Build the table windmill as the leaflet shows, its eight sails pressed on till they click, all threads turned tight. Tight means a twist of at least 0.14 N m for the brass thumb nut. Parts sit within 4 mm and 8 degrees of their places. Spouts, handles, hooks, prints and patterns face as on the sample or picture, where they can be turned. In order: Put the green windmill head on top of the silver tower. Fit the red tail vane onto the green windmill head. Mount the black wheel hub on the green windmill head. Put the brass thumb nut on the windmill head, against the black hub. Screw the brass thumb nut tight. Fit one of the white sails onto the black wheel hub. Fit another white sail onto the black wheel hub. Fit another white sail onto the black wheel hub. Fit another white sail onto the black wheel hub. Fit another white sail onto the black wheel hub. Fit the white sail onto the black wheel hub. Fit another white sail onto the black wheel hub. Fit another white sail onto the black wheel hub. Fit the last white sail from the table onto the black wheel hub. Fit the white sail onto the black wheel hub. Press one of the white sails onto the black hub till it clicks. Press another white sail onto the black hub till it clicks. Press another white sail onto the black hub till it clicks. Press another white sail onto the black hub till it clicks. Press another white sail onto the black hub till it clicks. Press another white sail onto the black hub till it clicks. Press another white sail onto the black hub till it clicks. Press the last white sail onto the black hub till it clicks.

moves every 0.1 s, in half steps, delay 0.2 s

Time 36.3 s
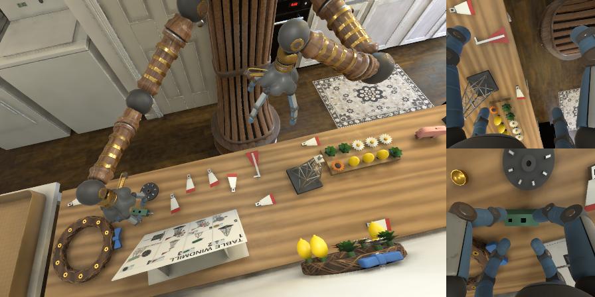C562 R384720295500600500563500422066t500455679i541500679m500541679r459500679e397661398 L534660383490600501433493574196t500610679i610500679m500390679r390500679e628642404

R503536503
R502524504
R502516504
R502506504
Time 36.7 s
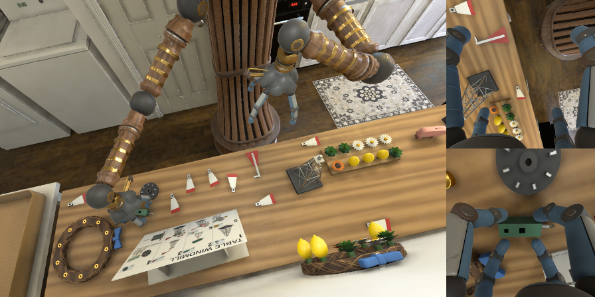C562 R384730295500600500563500422065t500457679i542500679m500542679r457500679e399664399 L534660383490600501433493574196t500610679i610500679m500390679r390500679e628642404

hold
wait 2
Rt500503500i497500500m500497500r502500500
Rt500506500i495500500m500495500r505500500
Ri495500500m500495500
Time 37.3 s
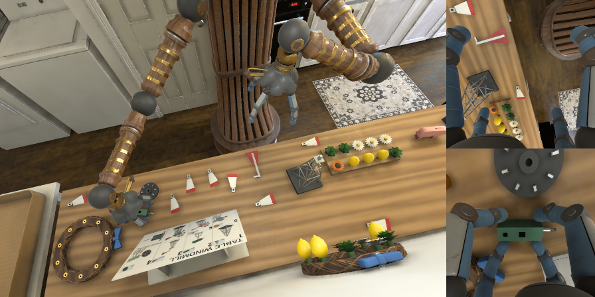C562 R384731295500600500563500422065t500457679i542500679m500542679r457500679e400665399 L534660383490600501433493574196t500610679i610500679m500390679r390500679e628642404

Rt500505500i495500500m500495500r505500500
Rt500505500i495500500m500495500r505500500
Rt500505500i495500500m500495500r505500500
Rt500505500i494500500m500494500r505500500
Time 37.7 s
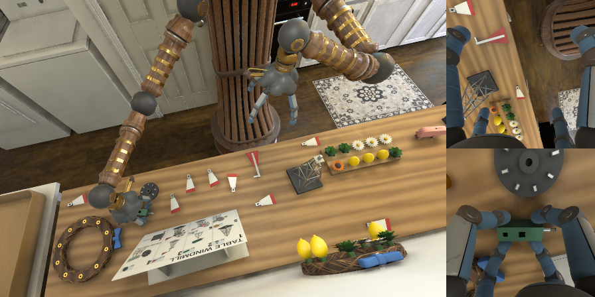C562 R384731295500600500563500422053t500464679i537500679m500537679r463500679e400665399 L534660383490600501433493574196t500610679i610500679m500390679r390500679e628642404

Rt500505500i494500500m500494500r506500500
Rt500506500i494500500m500494500r506500500
Rt500504498i494500497m500494497r506500497
Rt500511494i484501491m501484491r516499491
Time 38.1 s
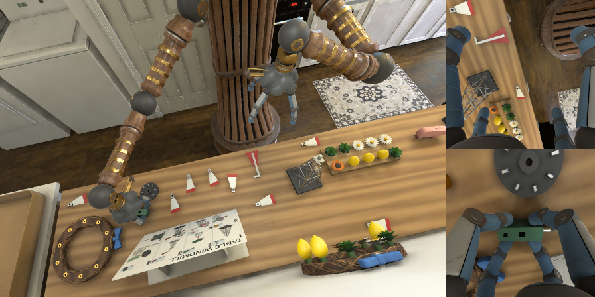C562 R384731295500600500563500422042t500469680i531500680m500531680r468500680e400665399 L534660383490600501433493574196t500610679i610500679m500390679r390500679e628642404

Rt500517490i474502485m501474485r526498485
R501496502500498500500t500519489i474503485m503474485r527496485
Rt500517491i478506488r523493488
R503496503i481510490m509481490r519488490
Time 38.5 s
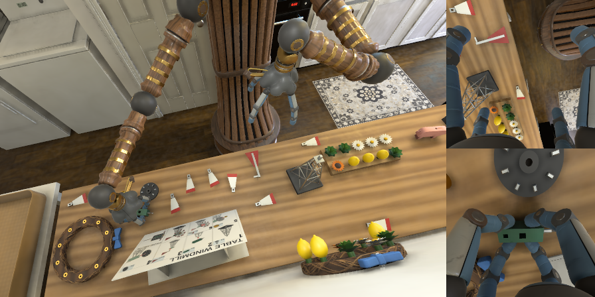C562 R384731295500600500563500422032t500473677i524495676m495525676r474506676e400665399 L534660383490600501433493574196t500610679i610500679m500390679r390500679e628642404

Rt500516491i482513490m511482490r516484491
Ri482514490m512483491r516482491
hold
R502486504t500517491i482516490m513482491r516480491
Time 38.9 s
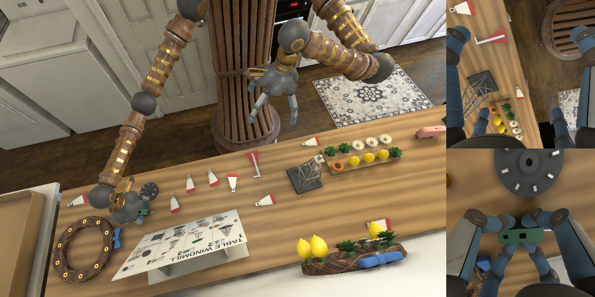C562 R384731295500600500563500423029t500474677i523493675m494523675r477508675e400665399 L534660383490600501433493574196t500610679i610500679m500390679r390500679e628642404

R503474503i481517489m514482490r516478490e495484493
R510452503
R521432504500498500500t499516491i481519489m516482490r517478490
R546424507500494500500
R568424509500488500500t499517491i481520488m517482490
